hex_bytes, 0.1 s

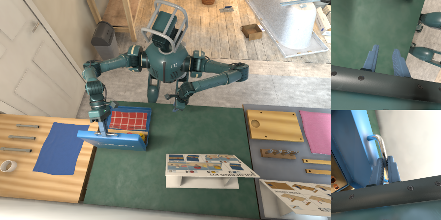R -285 720 244, 11 66 -74, -5 -74 -67, 10. L 46 893 465, -27 96 1, 8 1 100, 30. Base. Camera 1899, -1 89 45, 100 1 0

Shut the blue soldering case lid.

82773873D86B809815EF3800800800800800800B9D800800800
